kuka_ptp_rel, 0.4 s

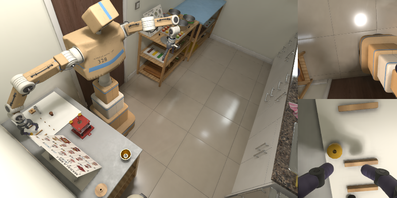R joints -26 94 -79 69 17 24 11, -15 -712 63, 0 1 -100, 5 100 1, 37, tips 0 -27 146, 0 26 147. L joints 126 -12 104 91 84 34 -76, 385 414 402, 0 0 -100, 0 -100 0, 126, tips 0 75 146, 0 -74 147. Torso joints 642. Base. Camera 933 -660 1305, -32 52 -79, 77 63 10

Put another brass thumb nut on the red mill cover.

R: PTP_REL {A1 -1.13, A2 -3.42, A3 -1.21, A4 -8.13, A5 3.19, A6 4.19, A7 -3.77}
R: GRIP(36.9)
L: PTP_REL {A1 -0.05, A2 0.13, A3 0.07, A4 -0.19, A5 -0.02, A6 0.01, A7 0.08}
